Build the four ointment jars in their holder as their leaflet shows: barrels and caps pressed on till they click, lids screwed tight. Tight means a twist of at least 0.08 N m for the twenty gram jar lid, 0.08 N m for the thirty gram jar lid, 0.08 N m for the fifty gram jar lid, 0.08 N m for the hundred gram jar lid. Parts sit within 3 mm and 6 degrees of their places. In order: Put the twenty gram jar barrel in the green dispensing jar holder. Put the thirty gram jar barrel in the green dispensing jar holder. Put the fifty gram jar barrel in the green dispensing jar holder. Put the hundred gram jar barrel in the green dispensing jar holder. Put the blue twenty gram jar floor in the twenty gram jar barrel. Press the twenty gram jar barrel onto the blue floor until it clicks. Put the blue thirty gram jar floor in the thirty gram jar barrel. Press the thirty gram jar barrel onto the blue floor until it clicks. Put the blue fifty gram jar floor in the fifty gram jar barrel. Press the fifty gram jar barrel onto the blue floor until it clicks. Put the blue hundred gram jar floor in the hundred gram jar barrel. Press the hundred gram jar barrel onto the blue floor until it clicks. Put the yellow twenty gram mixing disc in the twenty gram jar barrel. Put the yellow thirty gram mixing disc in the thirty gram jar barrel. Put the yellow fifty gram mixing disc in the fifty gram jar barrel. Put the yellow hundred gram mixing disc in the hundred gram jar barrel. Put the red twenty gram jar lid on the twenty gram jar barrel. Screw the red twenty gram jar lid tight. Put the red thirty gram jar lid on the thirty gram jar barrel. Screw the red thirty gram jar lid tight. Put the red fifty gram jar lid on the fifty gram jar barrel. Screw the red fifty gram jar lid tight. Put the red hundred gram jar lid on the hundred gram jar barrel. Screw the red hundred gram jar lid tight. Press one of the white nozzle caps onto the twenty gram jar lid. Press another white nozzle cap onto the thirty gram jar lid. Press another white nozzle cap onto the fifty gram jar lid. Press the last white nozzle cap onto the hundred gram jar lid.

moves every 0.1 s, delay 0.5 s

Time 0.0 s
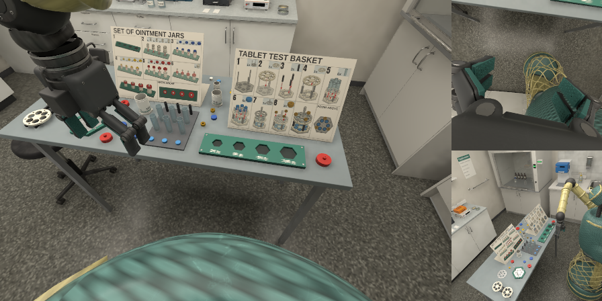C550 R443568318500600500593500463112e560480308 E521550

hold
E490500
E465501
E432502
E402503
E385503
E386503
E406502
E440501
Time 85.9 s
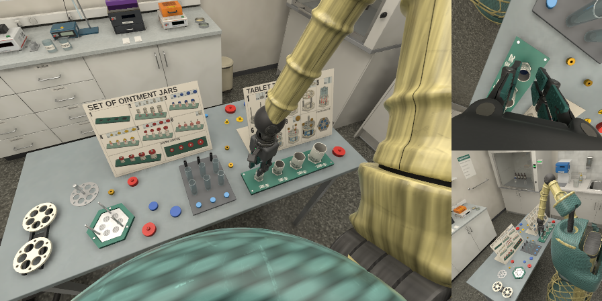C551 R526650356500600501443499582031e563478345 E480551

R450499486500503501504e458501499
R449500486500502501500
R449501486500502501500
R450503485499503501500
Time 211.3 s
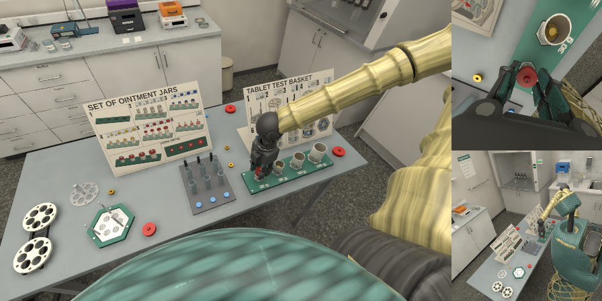C551 R531660358500600500547500412036e629532349 E480551

hold
hold
R500499500501497500500
R500499500500479500500e500499500
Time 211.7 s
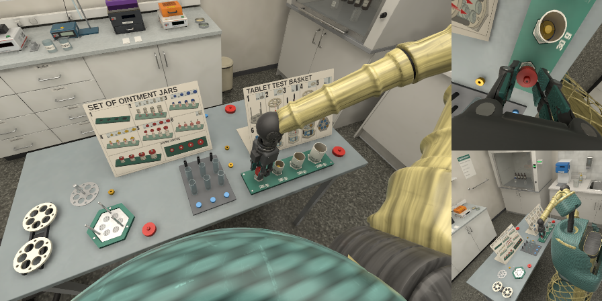C551 R531660358500600500546500411041e629532349 E480551

R499499500500459500500
R499500500500451500500e494492502
R500500499500450500500
R500499499500450500500e494491501
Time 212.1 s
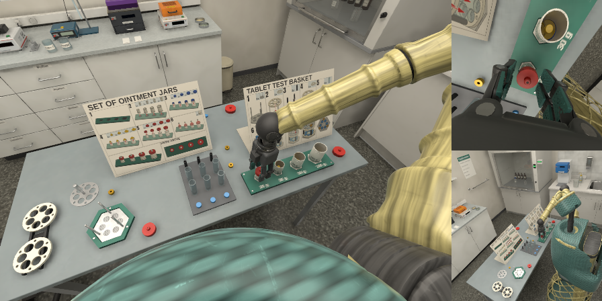C551 R531660358500600500552500414050e628532349 E480551

R500499500500450500500
R500500499500450500500e492490502
R499500499500450500500
R500499500500450500500e492490501
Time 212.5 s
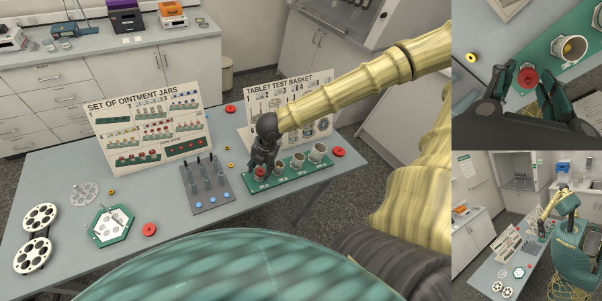C551 R531660358500600500596500472050e626529350 E480551

R500499500500450500500e493491501
R500499500500450500500e492491501
R500500500500449500500e490490502
R499500500500449500500e490490502
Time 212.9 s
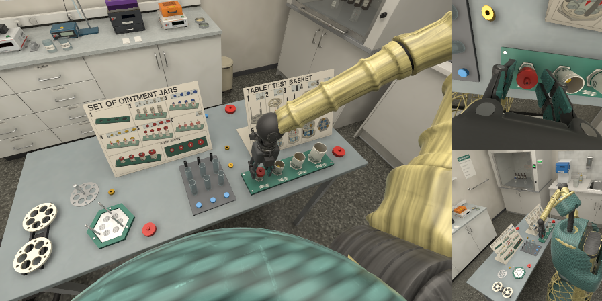C551 R531661357500600500593500538050e623525351 E480551

R499499500500450500500e491490501
R500499500500450500500
R500499500500450500500e490490501
R499499500500450500500
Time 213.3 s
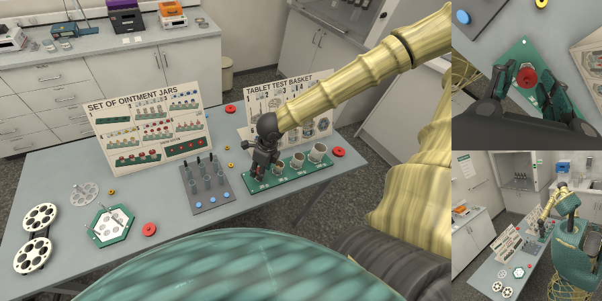C551 R531660358500600500530500595050e619521351 E480551

R500500499500450500500e489491502
R500499500500450500500e492492501
R500499500500450500500
R499499500500450500500e489490501
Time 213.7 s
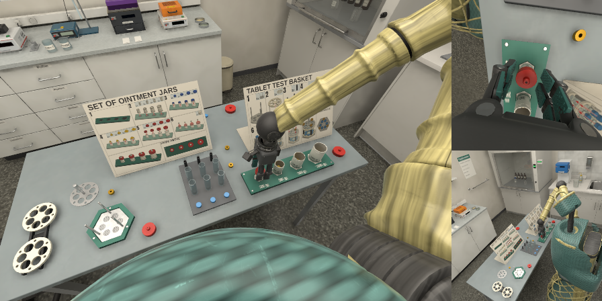C551 R531660358500600500456500590050e615516352 E480551

R499499500500450500500
R500499500500450500500e489490500
R499500499500453500500
R500500499500471500500
